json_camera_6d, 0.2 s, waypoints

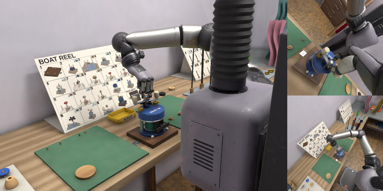R 6 4 833, 3 94 34, 67 23 -71, 4, tips 14 28 104, 13 51 105, 6 37 53, -8 35 47. Base. Camera 429, -5 -94 -35
{"arm": {"position": [0.006, 0.004, 0.833], "rotation": [0.745, -0.249, 0.619, 0.666, 0.231, -0.709], "gripper": 0.004, "thumb": [0.014, 0.028, 0.104], "index": [0.013, 0.051, 0.105], "middle": [0.006, 0.037, 0.053], "ring": [-0.008, 0.035, 0.047]}, "base": [0.000, 0.000, 0.000]}

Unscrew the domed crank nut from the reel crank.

{"arm": {"position": [0.008, 0.004, 0.831], "rotation": [0.369, -0.338, 0.865, 0.928, 0.081, -0.364], "gripper": 0.000, "thumb": [0.013, 0.037, 0.101], "index": [0.014, 0.042, 0.102], "middle": [0.005, 0.037, 0.053], "ring": [-0.008, 0.035, 0.048]}, "base": [0.000, 0.000, 0.000]}
